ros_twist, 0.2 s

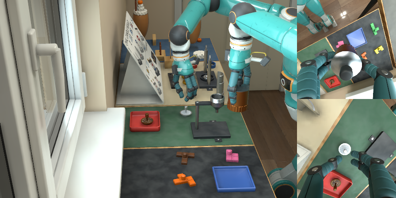R 496 -118 85, -10 4 -99, -63 77 10, 21, tips 0 -19 145, 12 19 147, -12 18 147. L 380 218 253, 0 0 -100, 49 87 0, 48, tips 0 33 145, 12 -34 147, -12 -31 146. Base. Camera 651 1365 836, -1 -89 -46, -100 2 -2

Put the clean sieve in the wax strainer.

right_twist: {linear: {x: 0.001, y: 0.002, z: -0.064}, angular: {x: 0.00, y: 0.00, z: 0.00}}
right_gripper: {position: 0.021}
right_thumb: {thumb_x: 0.000, thumb_y: 0.000, thumb_z: 0.000}
right_index: {index_x: 0.000, index_y: 0.000, index_z: 0.000}
right_middle: {middle_x: 0.000, middle_y: 0.000, middle_z: 0.000}
left_twist: {linear: {x: 0.000, y: 0.000, z: 0.000}, angular: {x: 0.00, y: 0.00, z: 0.00}}
left_gripper: {position: 0.034}
left_thumb: {thumb_x: 0.000, thumb_y: 0.000, thumb_z: 0.000}
left_index: {index_x: 0.000, index_y: 0.000, index_z: 0.000}
left_middle: {middle_x: 0.000, middle_y: 0.000, middle_z: 0.000}
cmd_vel: {linear: {x: 0.000, y: 0.000}, angular: {z: 0.00}}
